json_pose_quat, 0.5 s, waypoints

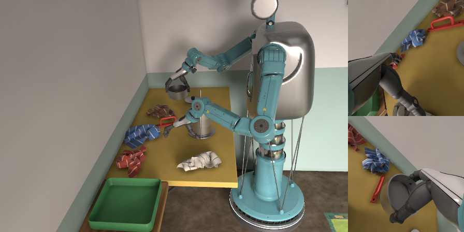R 535 -3 192, 0 -1 -100, 100 7 0, 96, tips 15 -13 121, 22 110 120, 4 107 125. L 450 330 92, 0 0 -100, -100 8 0, 96, tips 15 33 110, 21 -126 110, 4 -127 111. Base. Camera 175 1464 865, 23 -84 -48, -97 -22 -8
{"right": {"position": [0.535, -0.003, 0.192], "rotation": [0.001, 0.682, 0.731, -0.003], "gripper": 0.096, "thumb": [0.015, -0.013, 0.121], "index": [0.022, 0.110, 0.120], "middle": [0.004, 0.107, 0.125]}, "left": {"position": [0.450, 0.330, 0.092], "rotation": [0.001, 0.678, -0.735, -0.001], "gripper": 0.096, "thumb": [0.015, 0.033, 0.110], "index": [0.021, -0.126, 0.110], "middle": [0.004, -0.127, 0.111]}, "base": [0.000, 0.000, 0.000]}

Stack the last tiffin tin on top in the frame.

{"right": {"position": [0.467, 0.122, 0.197], "rotation": [-0.001, 0.668, 0.744, 0.000], "gripper": 0.092, "thumb": [0.014, -0.002, 0.123], "index": [0.021, 0.101, 0.123], "middle": [0.004, 0.097, 0.126]}, "left": {"index": [0.021, -0.127, 0.110]}}
